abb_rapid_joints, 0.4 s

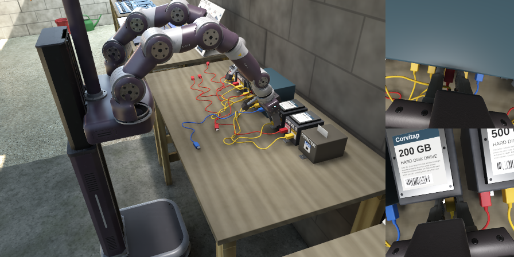R joints 0 44 29 68 1 16 -2, 618 -189 49, 39 1 -92, 1 -100 0, 25. L joints -21 46 21 63 -16 30 34, 616 8 102, 38 0 -93, 0 -100 0, 25. Torso joints 743. Base. Camera 27 -1123 732, 21 81 -55, 96 -29 -6
T_ROB_R: MoveAbsJ [0.1,44.1,28.6,68.4,1.5,15.8,-2.2], vmax, fine, tool0;
T_ROB_R: g_MoveTo 24.9;
T_ROB_L: MoveAbsJ [-21.0,45.9,21.3,62.8,-16.1,30.0,33.6], vmax, fine, tool0;
T_ROB_L: g_MoveTo 24.9;
Set_torso [743.2];
Set_base [0.0,0.0,0.0];

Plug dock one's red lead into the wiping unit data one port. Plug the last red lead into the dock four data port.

T_ROB_R: MoveAbsJ [0.1,41.8,29.5,70.6,1.2,14.5,-1.9], vmax, fine, tool0;
T_ROB_R: g_MoveTo 30.9;
T_ROB_L: MoveAbsJ [-21.2,43.7,23.1,65.0,-17.7,27.5,35.4], vmax, fine, tool0;
T_ROB_L: g_MoveTo 30.9;
Set_base [-0.6,0.0,0.0];
